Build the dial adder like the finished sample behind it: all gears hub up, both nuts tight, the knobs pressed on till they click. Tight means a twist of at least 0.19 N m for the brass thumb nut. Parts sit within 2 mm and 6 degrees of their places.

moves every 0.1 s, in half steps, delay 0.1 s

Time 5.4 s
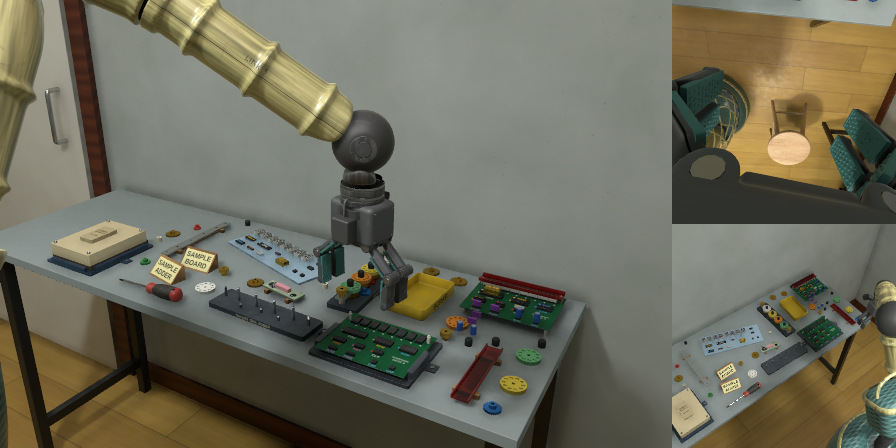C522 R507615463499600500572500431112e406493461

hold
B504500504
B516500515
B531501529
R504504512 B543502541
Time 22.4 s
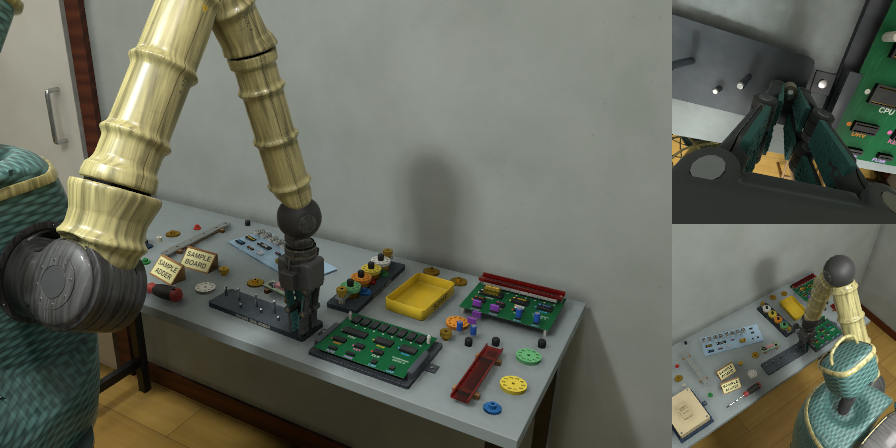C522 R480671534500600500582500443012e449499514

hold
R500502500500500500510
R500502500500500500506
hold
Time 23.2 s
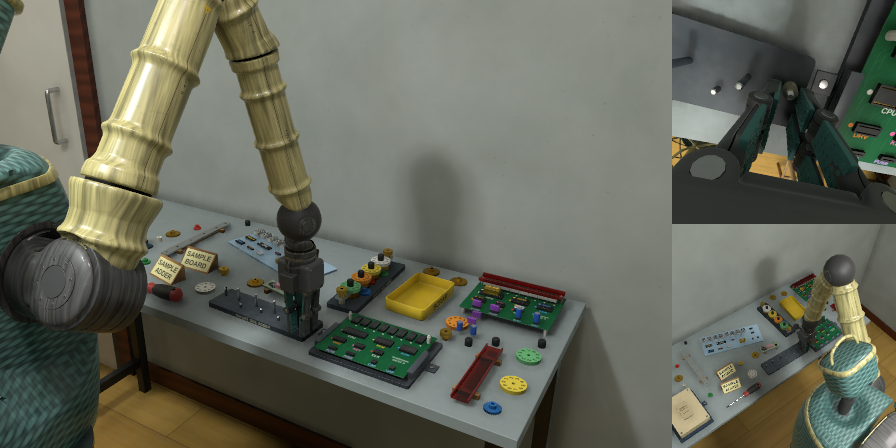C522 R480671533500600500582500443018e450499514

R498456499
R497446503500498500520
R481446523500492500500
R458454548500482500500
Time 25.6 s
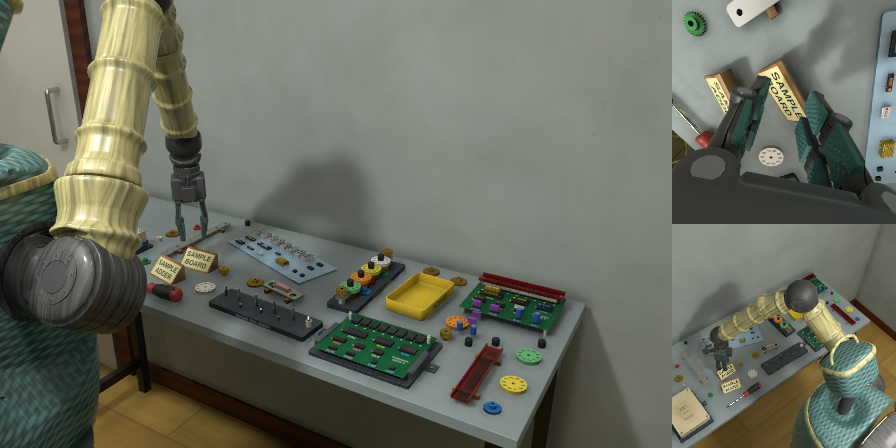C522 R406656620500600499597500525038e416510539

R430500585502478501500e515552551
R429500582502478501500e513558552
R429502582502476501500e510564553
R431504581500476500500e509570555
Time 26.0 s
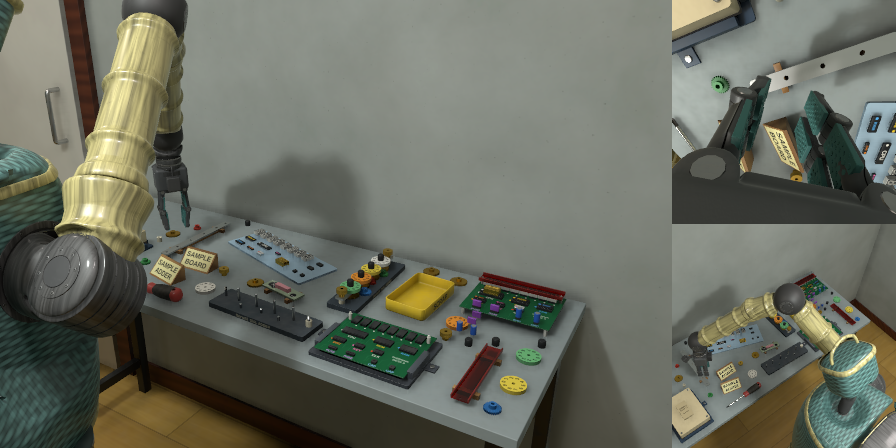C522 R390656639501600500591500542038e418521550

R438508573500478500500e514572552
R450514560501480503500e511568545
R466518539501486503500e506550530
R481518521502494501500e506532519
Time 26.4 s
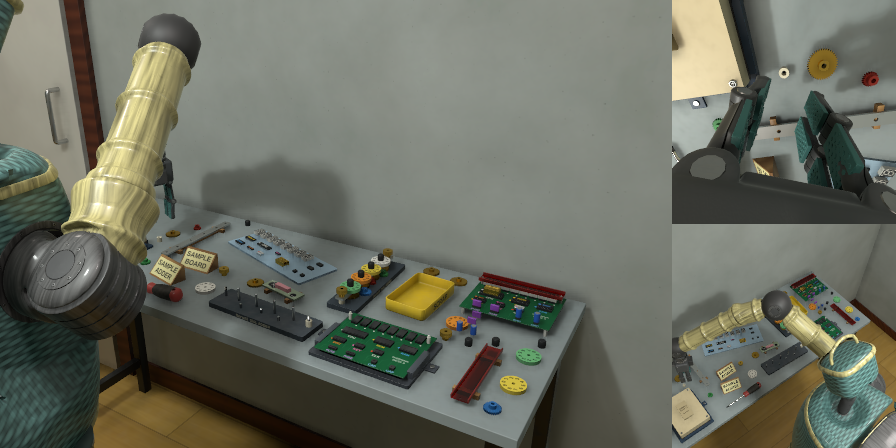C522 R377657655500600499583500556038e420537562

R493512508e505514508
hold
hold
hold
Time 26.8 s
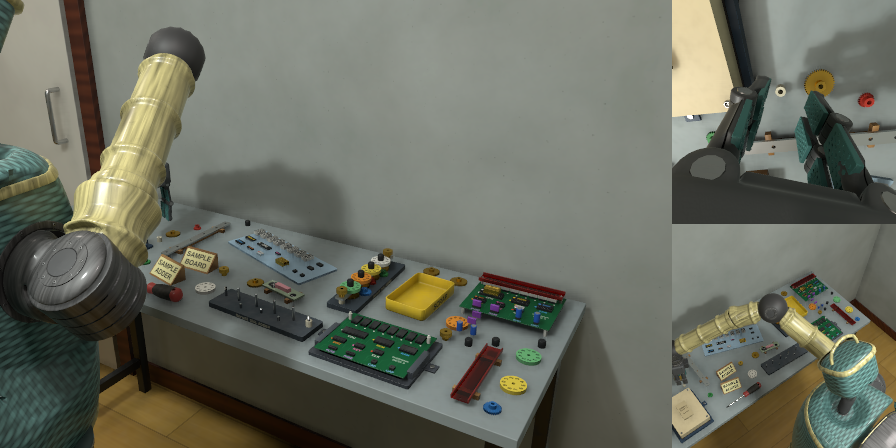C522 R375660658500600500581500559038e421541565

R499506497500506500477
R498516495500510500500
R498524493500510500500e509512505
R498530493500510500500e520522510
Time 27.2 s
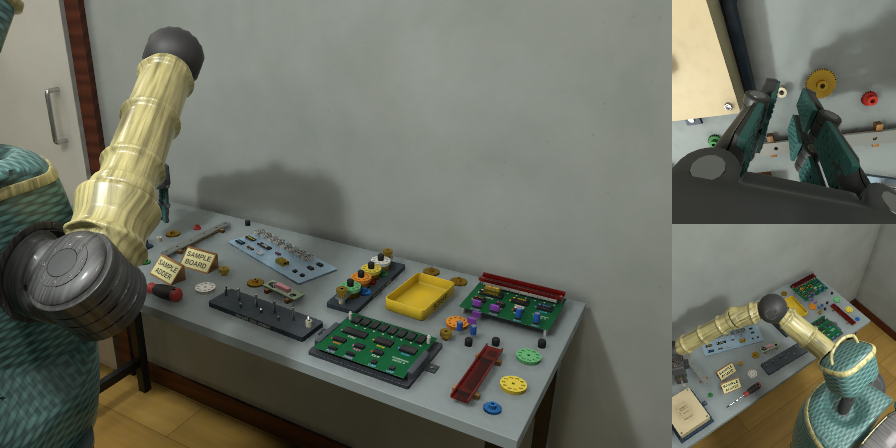C522 R374662657500600500583500555015e420542565

R501532496e515522510
R500532500500502500500e505518508
R498530499
R498532499
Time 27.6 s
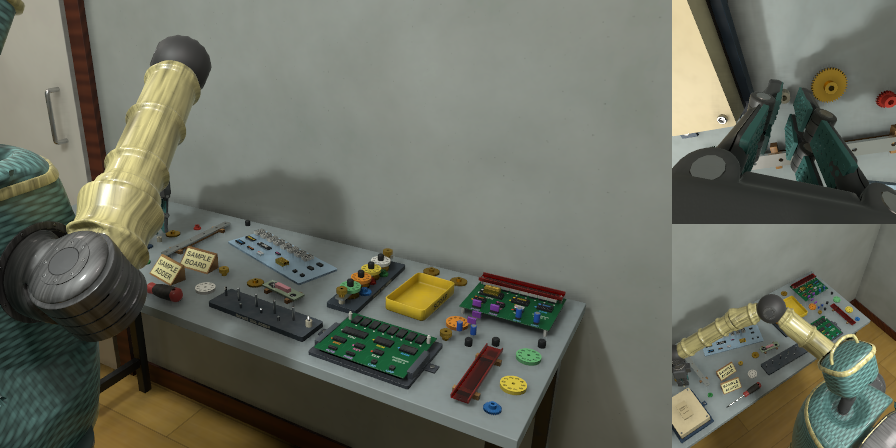C522 R374668656500600500586500551015e423546567

R500524500
R500514500
R500506500
hold
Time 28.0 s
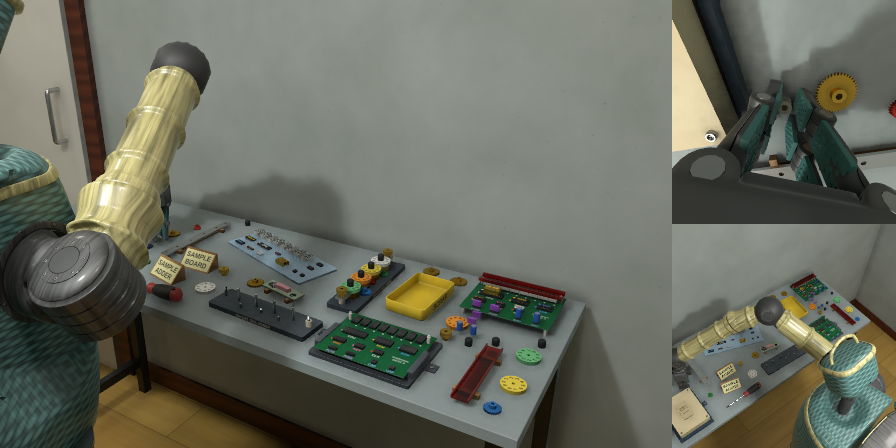C522 R374674656500600500586500551015e422549568

hold
hold
R501500498500500500485
hold
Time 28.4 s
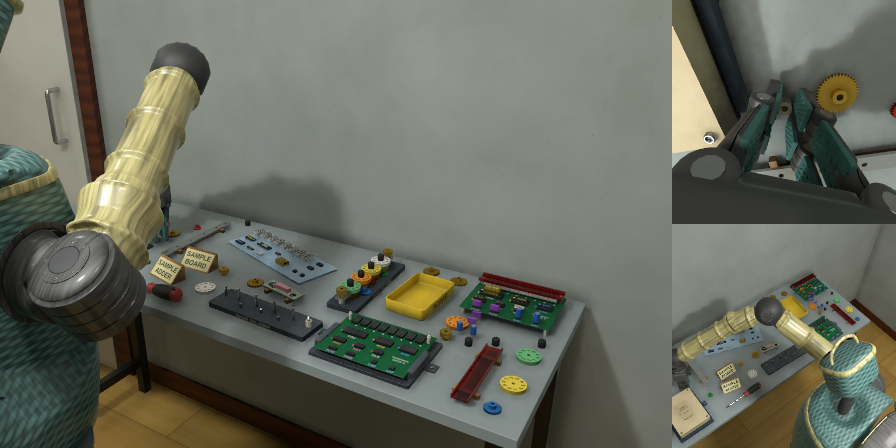C522 R374674656500600500586500551015e422549569

hold
hold
R500496500
R500480500
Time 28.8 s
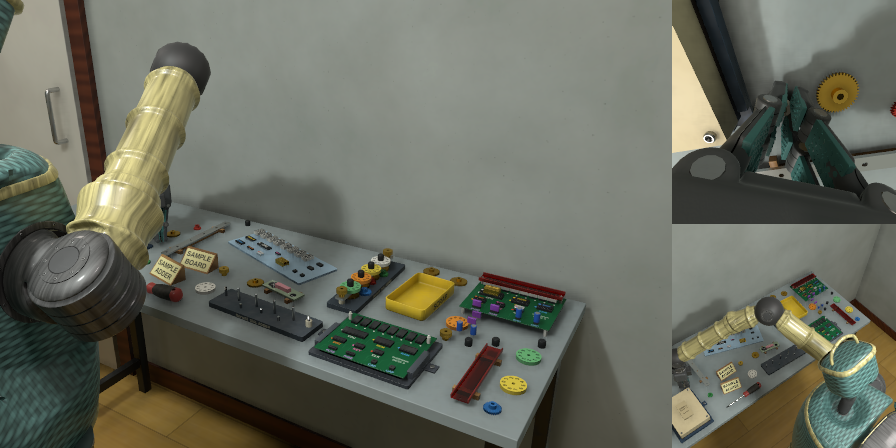C522 R374674656500600500586500551007e422549569

R500462500
R501444498
R502434494500502500500
R516436474500514500500
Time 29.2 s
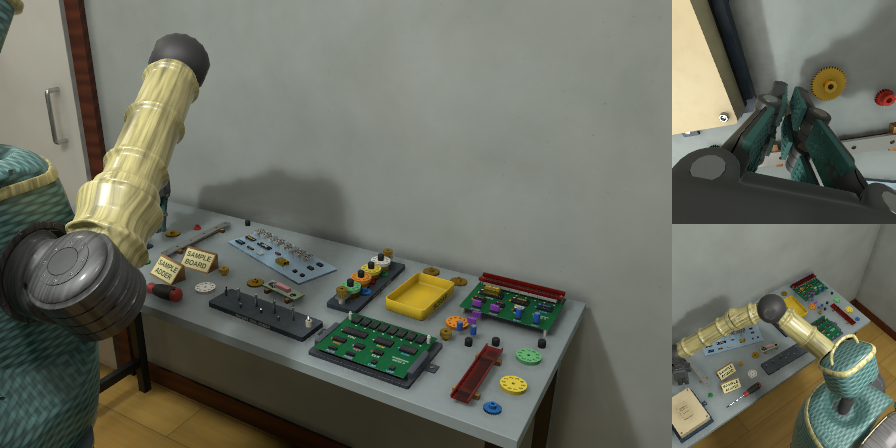C522 R374665656500600500586500551007e423545566

R537446448500528500500e528432455
R552466425499532502500
R560484414497532501500
R562496410498534499500
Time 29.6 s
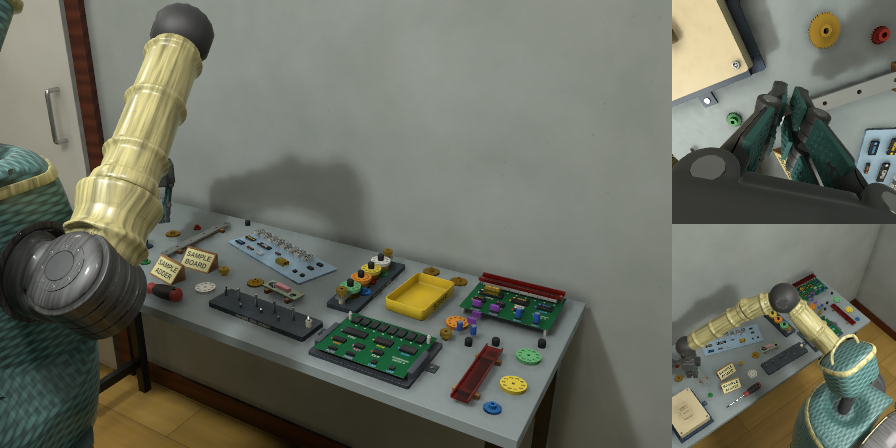C522 R383655644500600501594500534007e428530557

R562500408498534499500
R563500406497532501500
R565500407497532501500e526450443
R566500409498534499500e521452444
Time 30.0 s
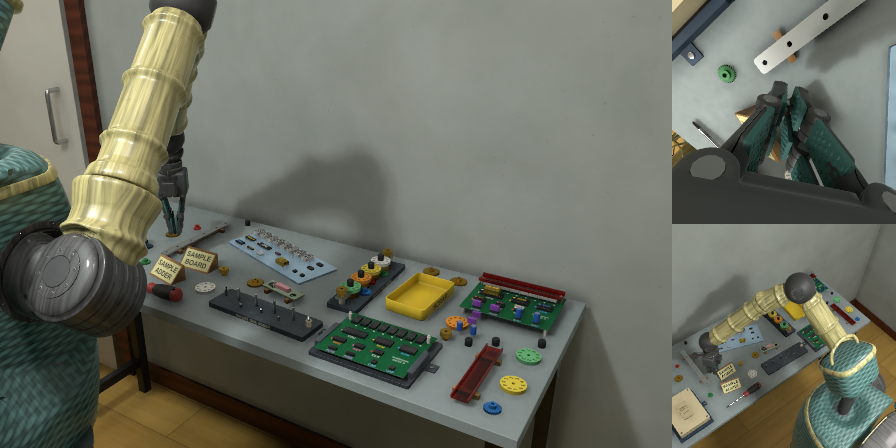C522 R397655624500600501600500509007e432516544

R564500409498534499500
R562500408498532499500
R562500408498532499500
R564500409498532499500
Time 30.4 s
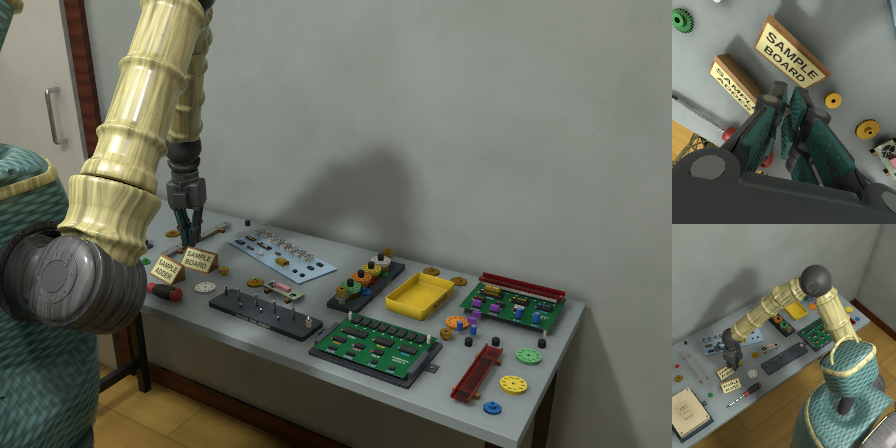C522 R411655603500600500599500484007e436506531

R564500409498532499500
R564502409498532499500
R562504410500534500500e513474449
R556510419500534500500
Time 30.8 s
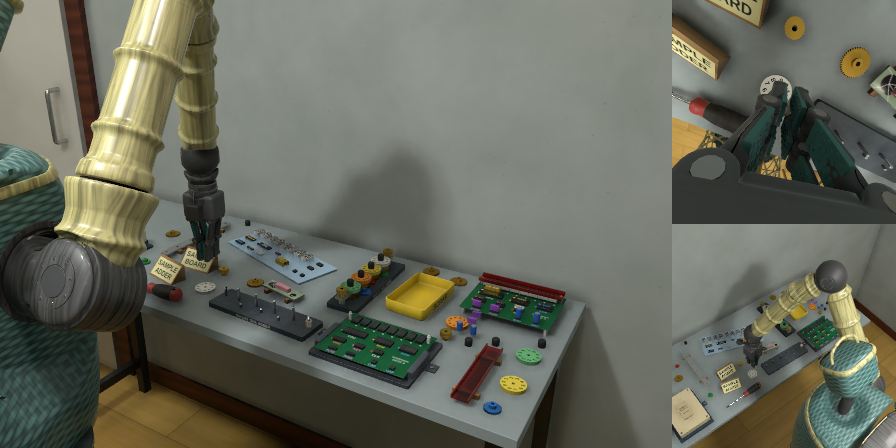C522 R425655583500600500592500460007e438498519

R549518433498530499500
R530524460498518499500
R513522482
R505514493
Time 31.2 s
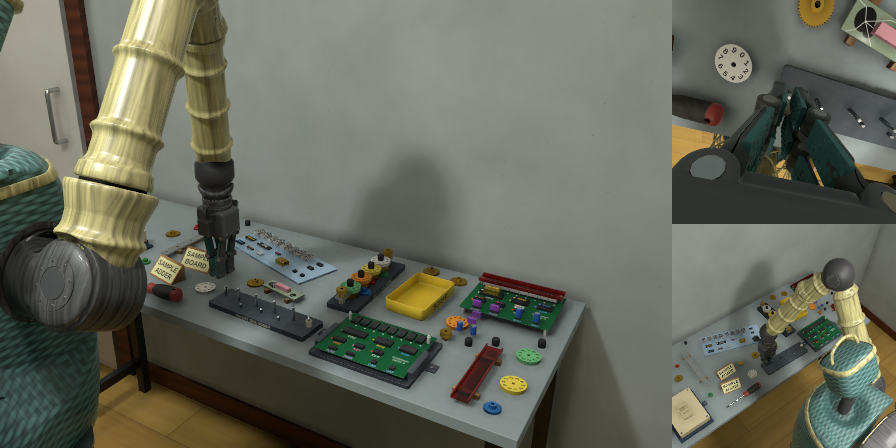C522 R434659571499600500583501444007e440495513

hold
hold
hold
R500502500
R502502501
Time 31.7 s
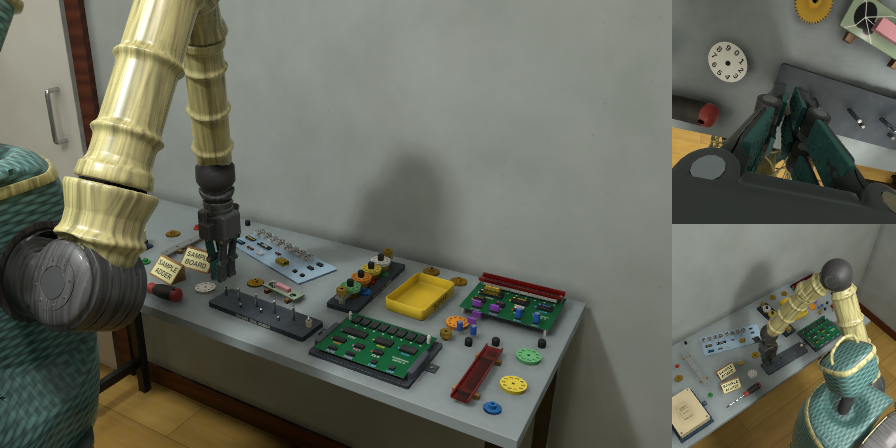C522 R434660570500600500583500444007e440496514

R502506501
R500510500
R500510500
R500510500
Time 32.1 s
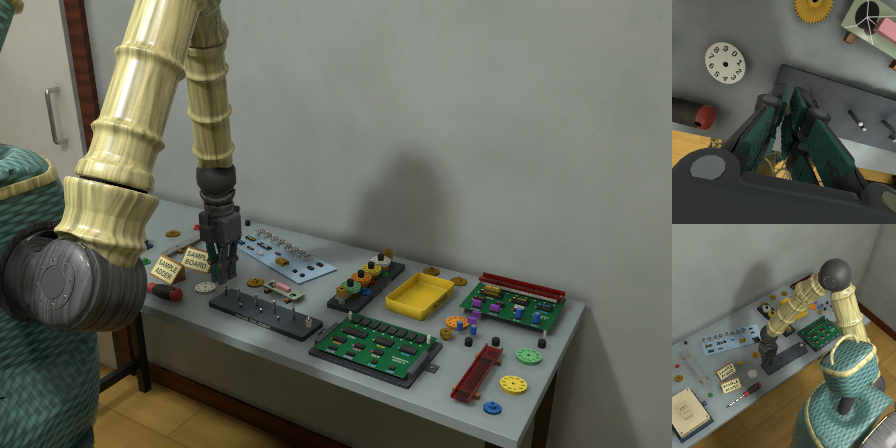C522 R435662570500600500583500444007e440497516

R500510500
R500510500
R500510500
R498510499
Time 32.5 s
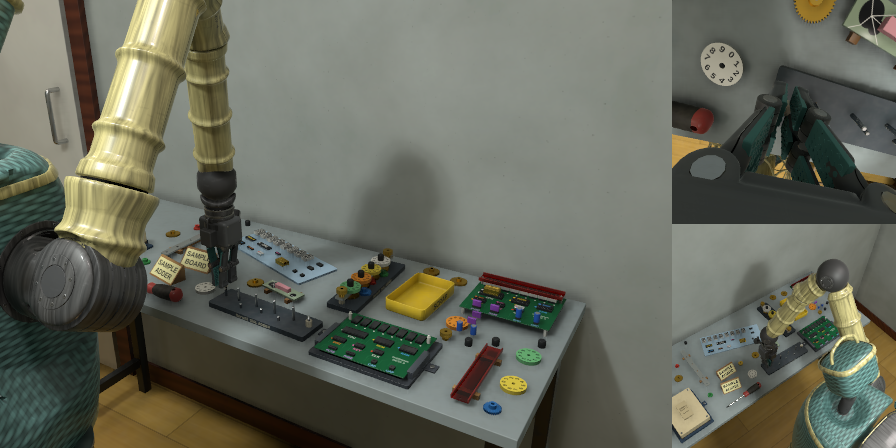C522 R435664570500600500583500444007e440498518

R498510499
R498510499
R498510499
R498510499
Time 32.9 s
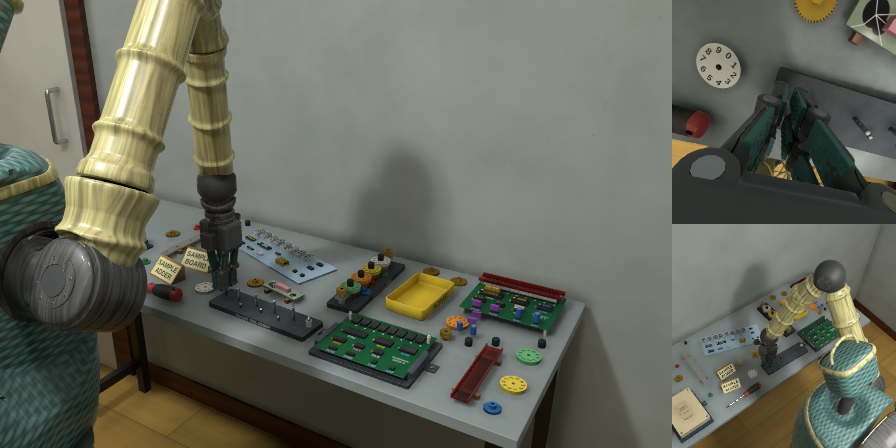C522 R435666570500600500583500444007e439499520

R498514499
R500500500500500500500
hold
hold
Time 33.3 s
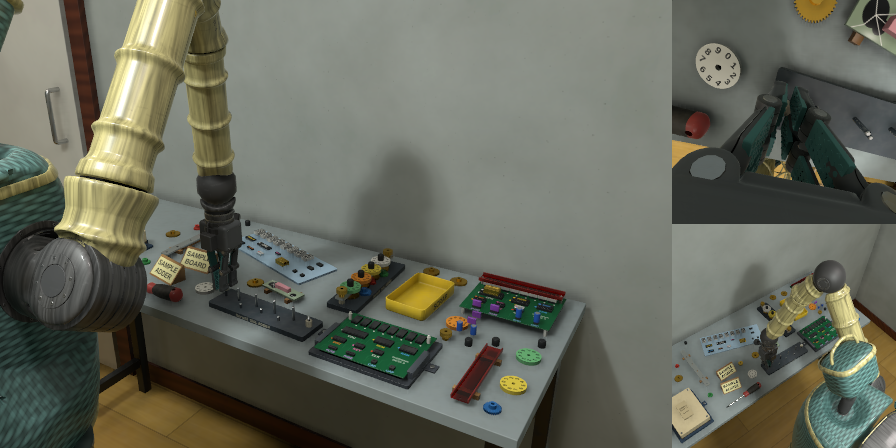C522 R435666571500600501583500444007e439499520

hold
hold
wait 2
R498502499
R498506499
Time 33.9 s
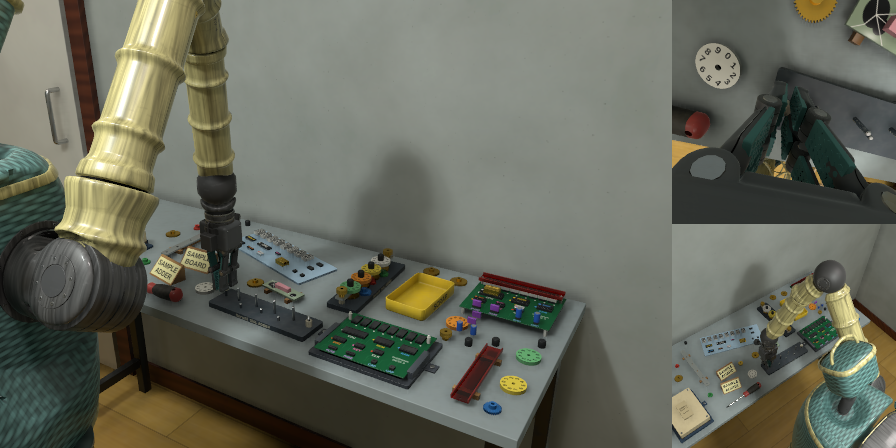C522 R435666570500600501583500444007e439499520

R498510499
R498510499497500501500
R498510499
R498510499
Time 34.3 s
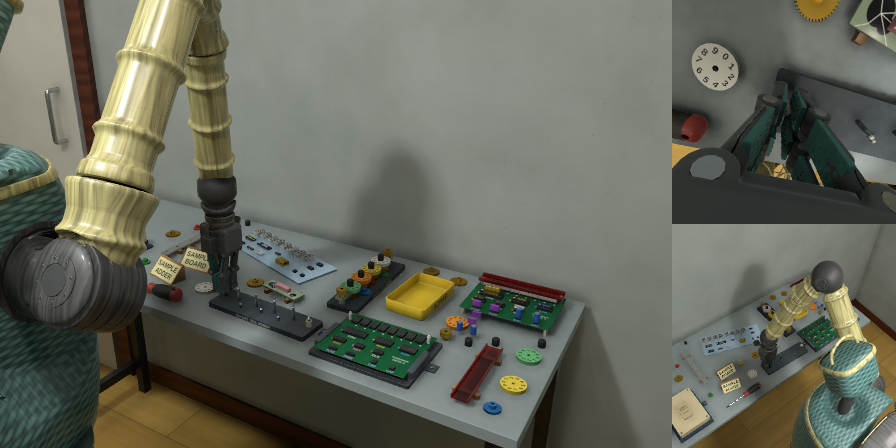C522 R435668571500600500583500444007e439500522

R498510499
R498510499
R498512499500500500500
R498512499
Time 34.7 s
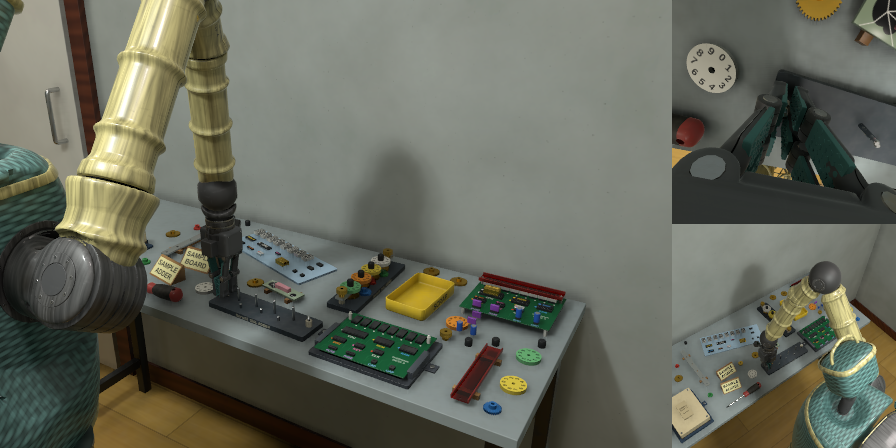C522 R435670570500600500583500444007e438501524

R498512499
hold
R500500500
hold
hold
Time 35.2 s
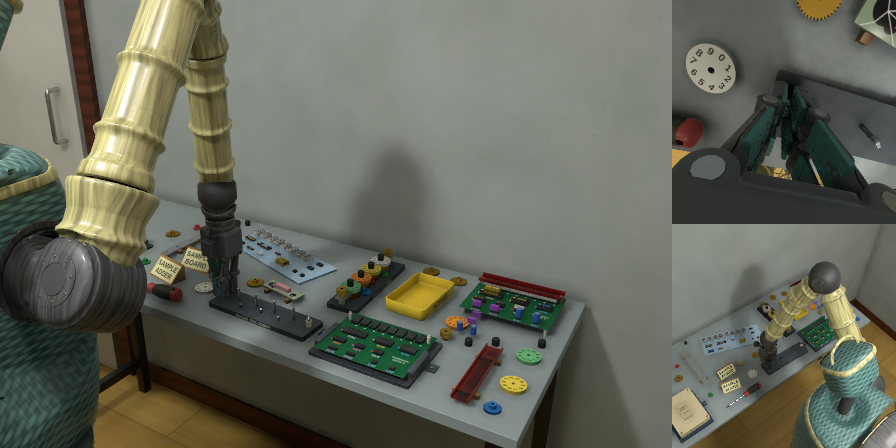C522 R435670570500600500583500444007e438502524

hold
hold
hold
R498500499500500500510
R498500499500500500507
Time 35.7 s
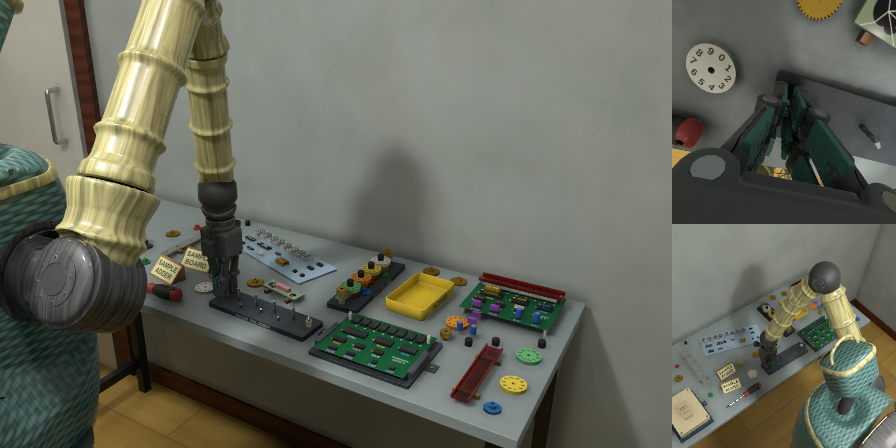C522 R435670570500600500583500444007e438502524

hold
R500500500
R500498500
R500488500
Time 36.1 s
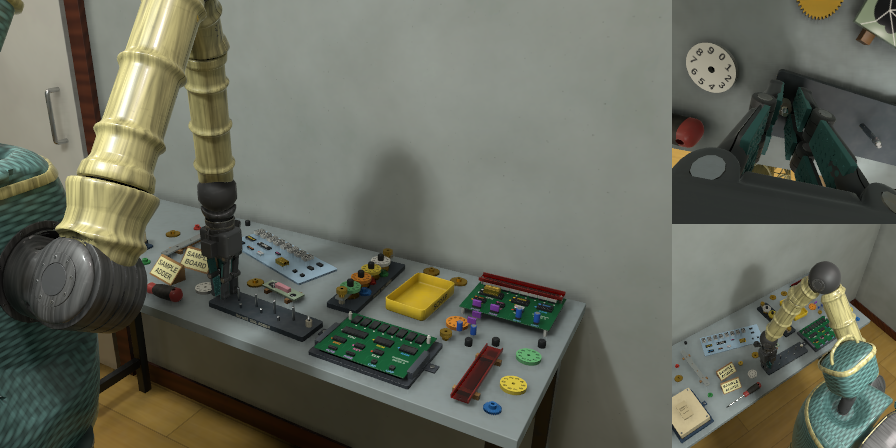C522 R435670570500600500583500444014e438502524

R500476500
R498464499
R497456503500500500530
R486452527
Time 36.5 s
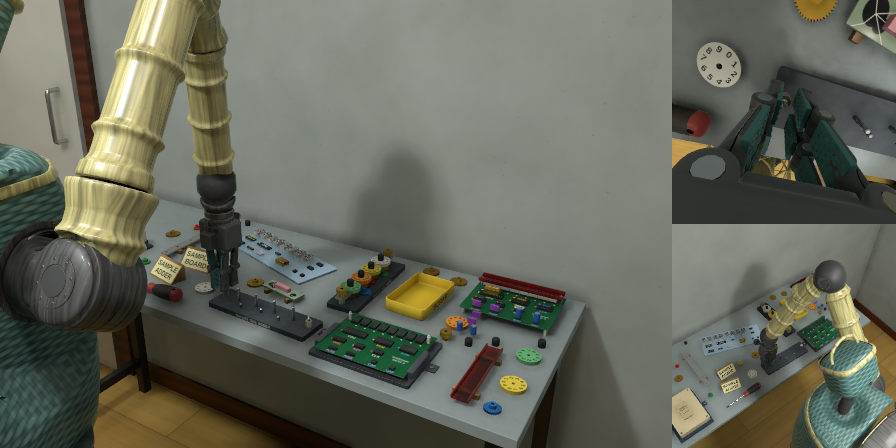C522 R435664570500600500583500444014e439499520

R471454555
R456470577
R448486592
R446496597
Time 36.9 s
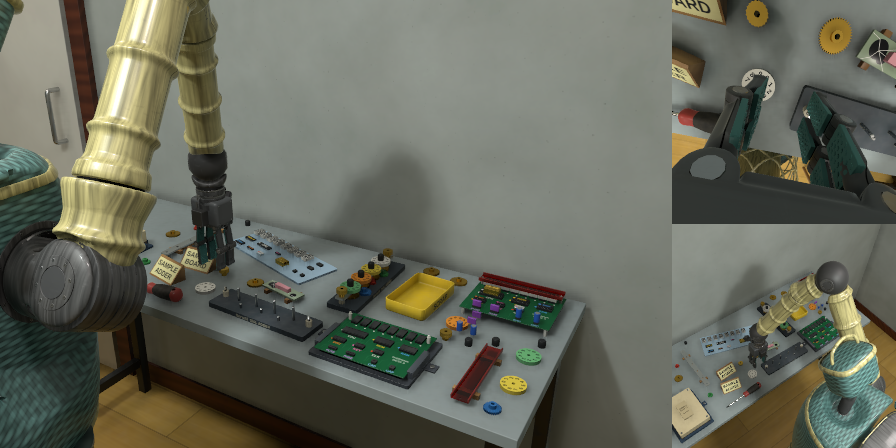C522 R427656584500600500583500444044e435497518

R446500597e478530554
R447500595
R447500595
R446500597
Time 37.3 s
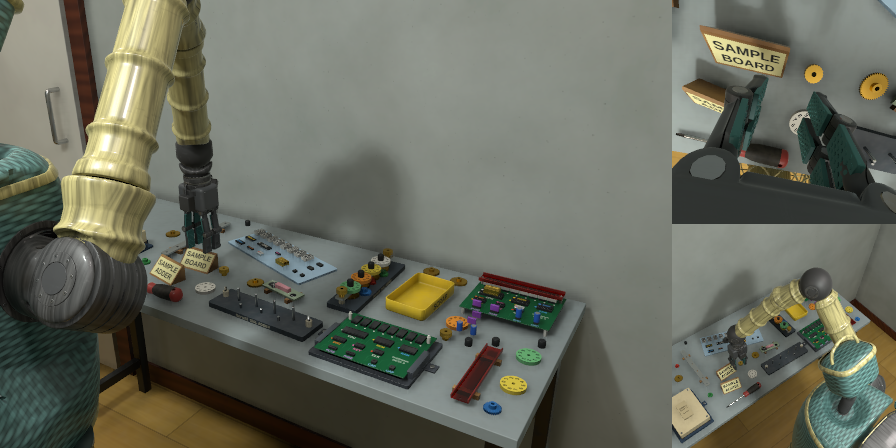C522 R416656605500600499583499444044e429503530

R446500597
R449500596
R447500595
R446500597e476550553
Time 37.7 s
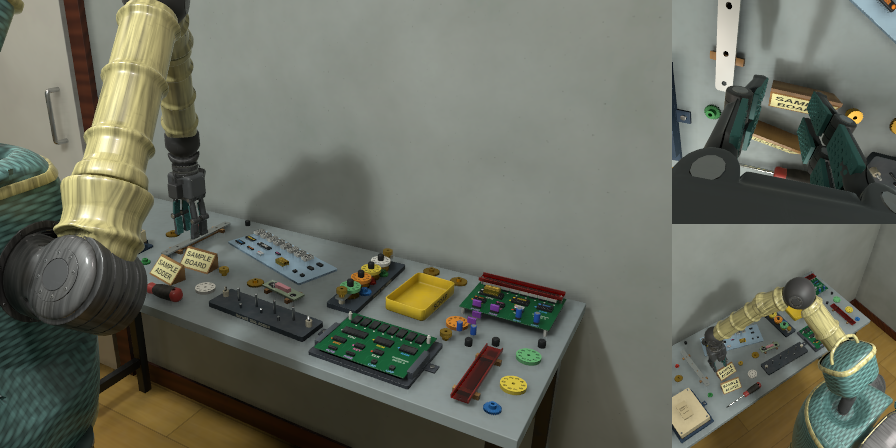C522 R404656626500600499583499444044e421512541

R446500597e497556552
R449500596e512564554
R449502596e511572555
R447504595e515580557
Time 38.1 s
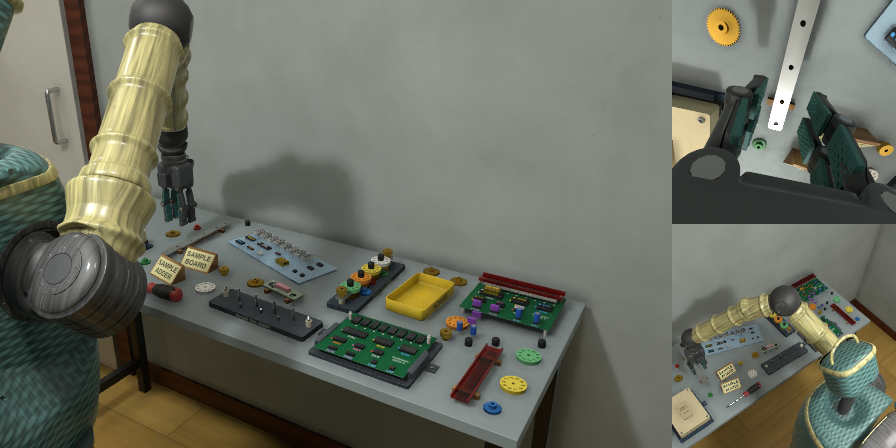C522 R392656648500600499583499444044e419525553

R448510592e519590558
R464530574e513588552
R477552551e512582543
R486550527e510558530
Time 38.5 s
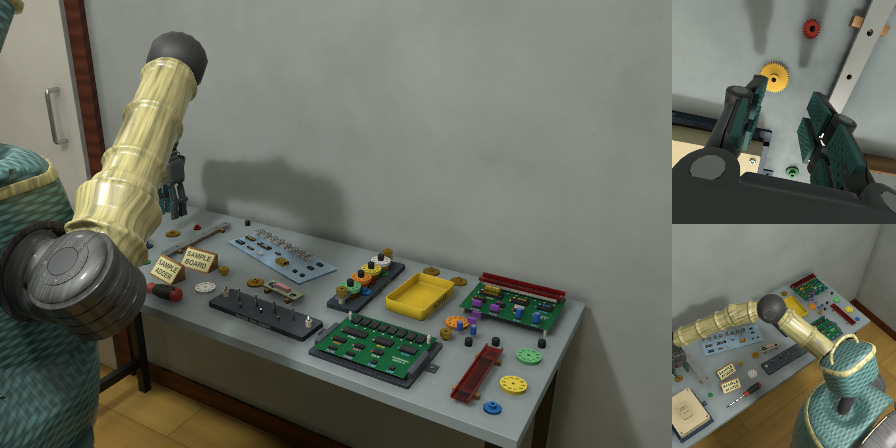C522 R382660666500600499583499444044e422544566

R496538509e505530515
R500518500
hold
hold
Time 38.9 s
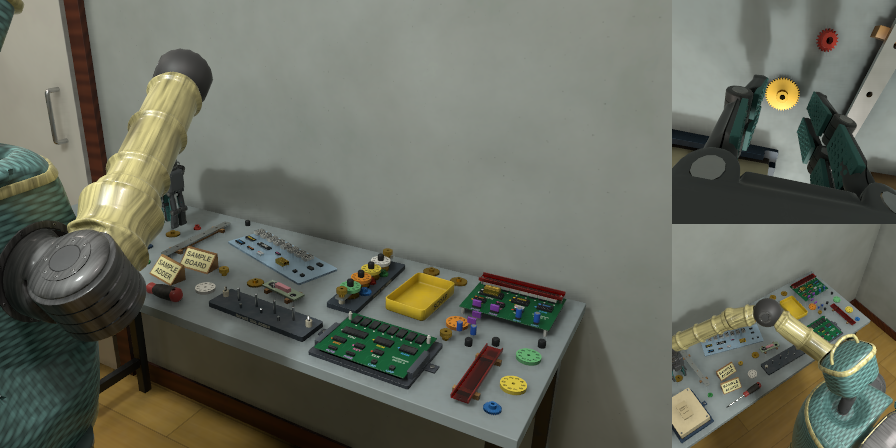C522 R381667668500600500583500444044e423552570

hold
R499506502500500500481
R497512503
R497524501
R500530500
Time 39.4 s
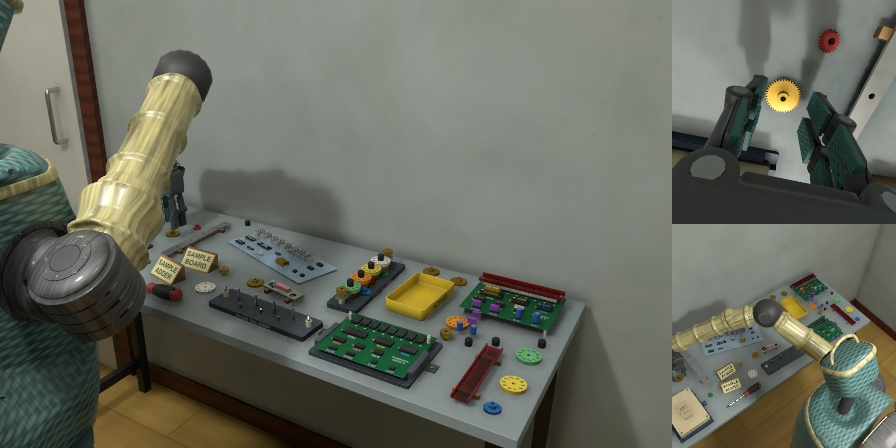C522 R381668668500600500583500444044e422553571

R501526498e508518507
R500514500e515516506
R500506500
hold
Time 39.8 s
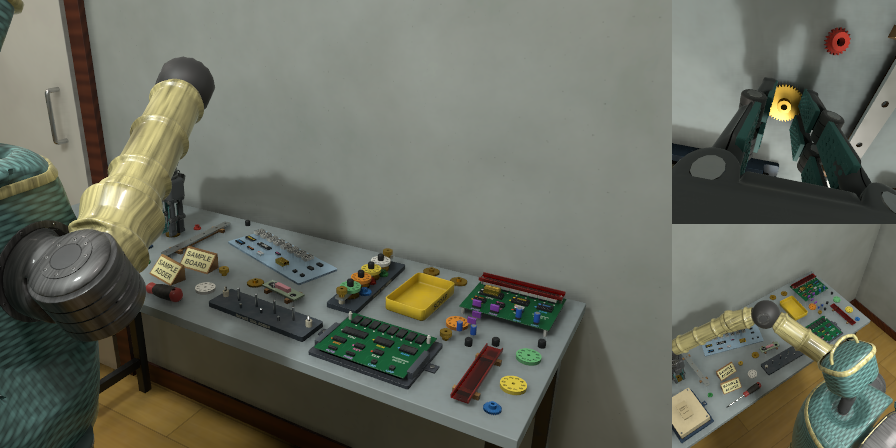C522 R381674668500600500583500444025e424557572

hold
R500500500500500500497
hold
R501500498500500500478
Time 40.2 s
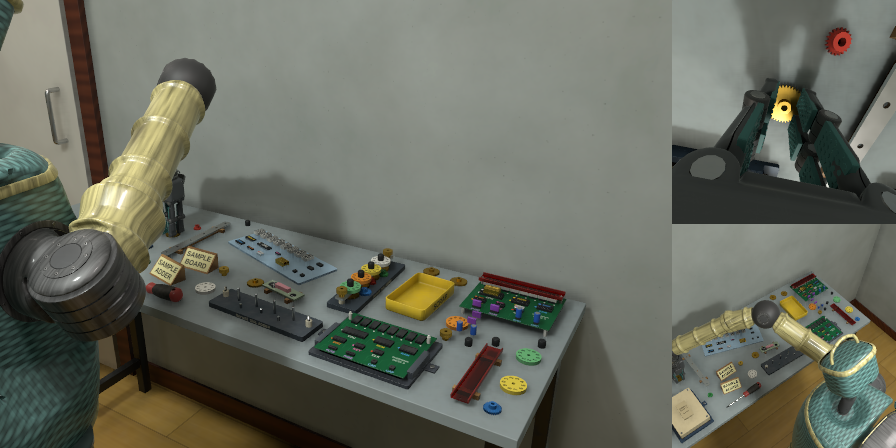C522 R381674668500600500583500444022e424557572

hold
R500498500
hold
R500490500
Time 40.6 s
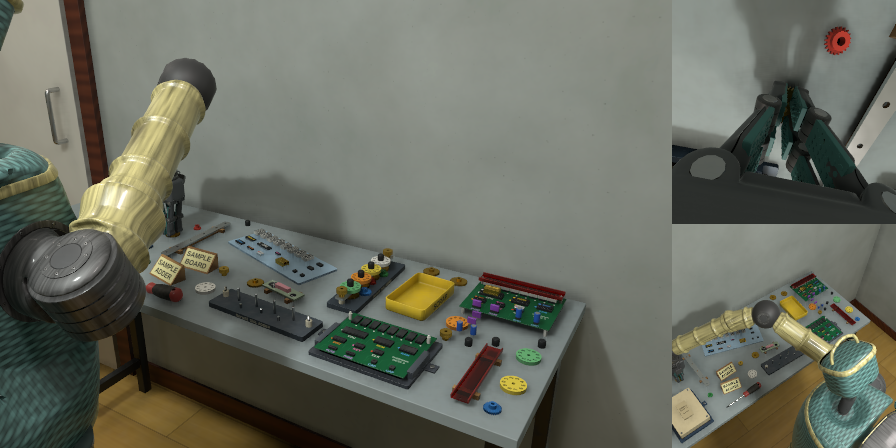C522 R381674668500600500583500444007e424557572

R498472499
R498450499
R500436500
R509434486
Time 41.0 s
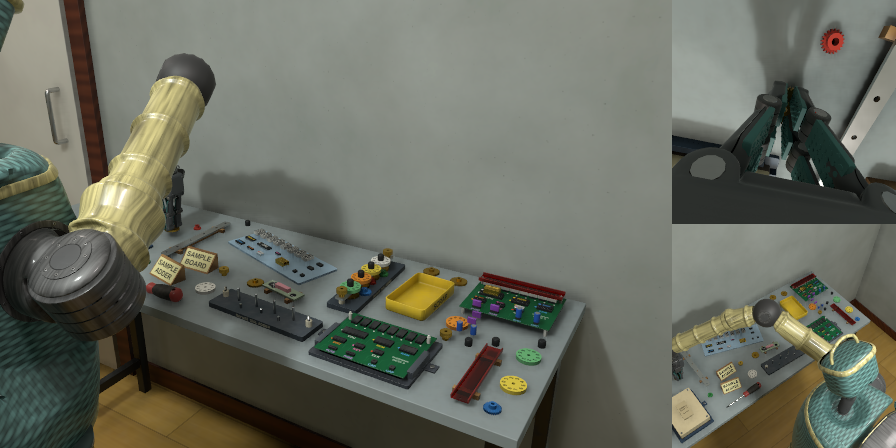C522 R380668668500600500583500444007e424554571

R523442462e532444467
R537456437e548436456
R547476420e552434451
R552490413e553436449
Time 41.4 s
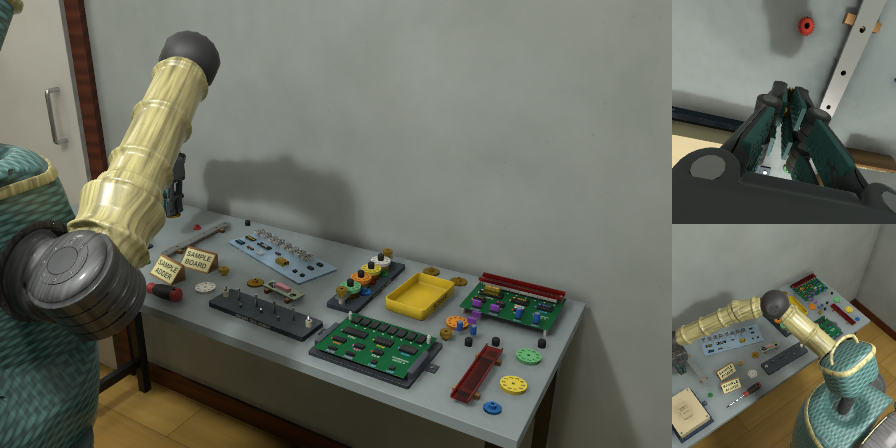C522 R385656660500600501583500444007e430541563

R555498410e551442449
R555500410e549448448
R555500410e548452447
R553500409e546456447
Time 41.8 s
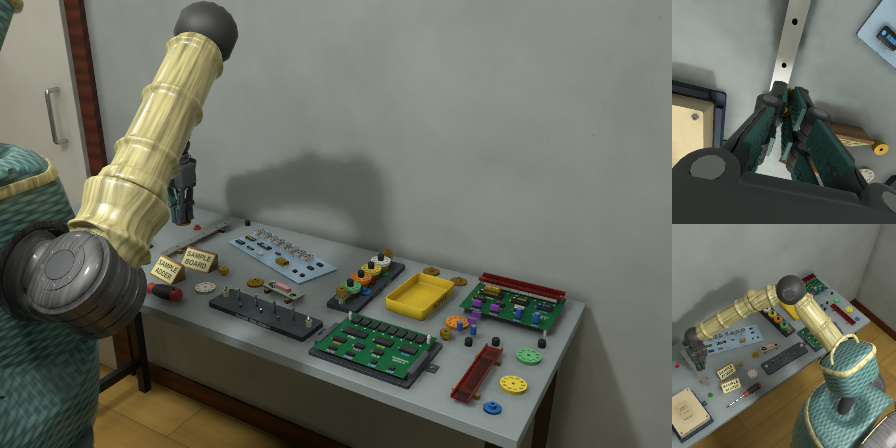C522 R397655641500600501583500444007e441528552

R553500409
R555500410
R555500410
R553500409e543466442
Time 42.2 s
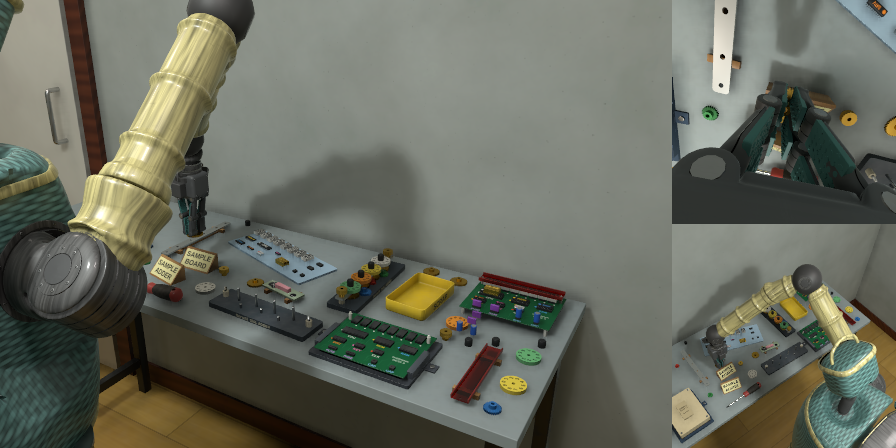C522 R409655621500600501583500444007e450518539

R555498410e544470440
R555500410e540470438
R555500410e536472439
R553500411e534472438
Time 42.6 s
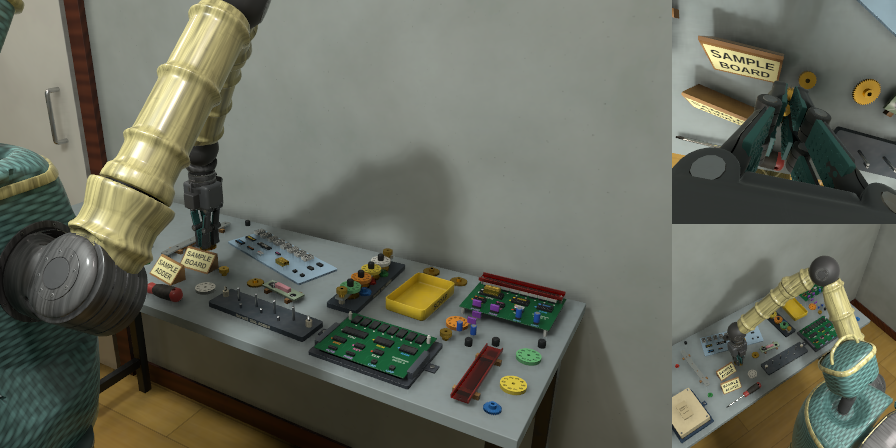C522 R421655601500600501583500444007e459511526

R553500411e533476435
R553500411e531478435
R555502412e531480435
R550508418e527484444
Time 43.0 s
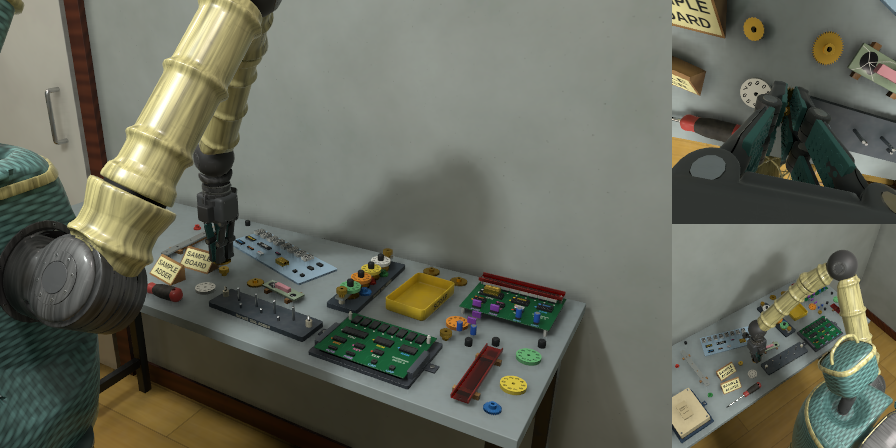C522 R433655581500600501583500444007e466505511

R541516430
R529520451
R516522474
R506516489
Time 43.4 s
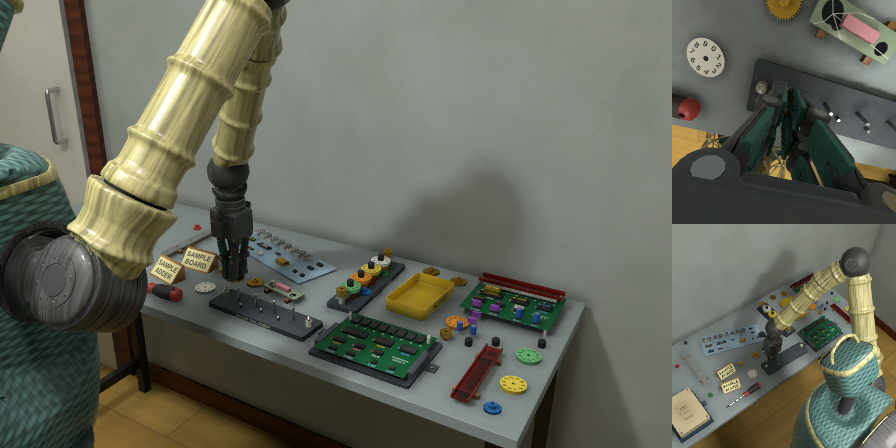C522 R442658566500600500583500444007e471502502

hold
R500500500
hold
hold
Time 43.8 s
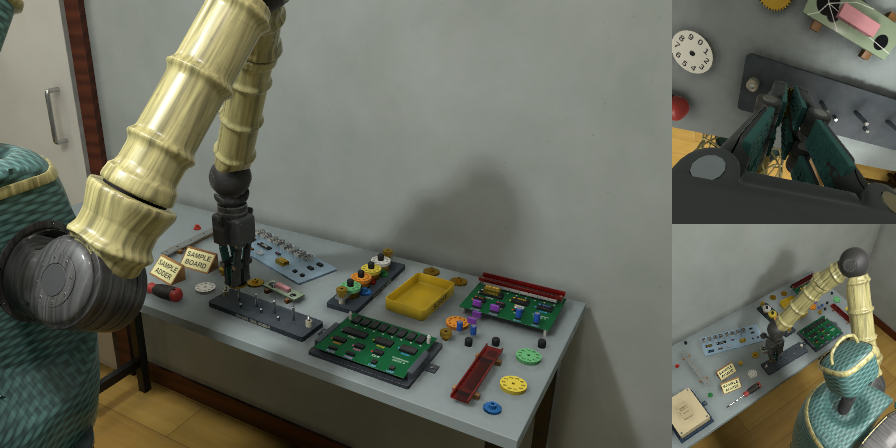C522 R443660565500600500583500444007e470503503

R499500502
hold
R500504500
R500508500
R500510500
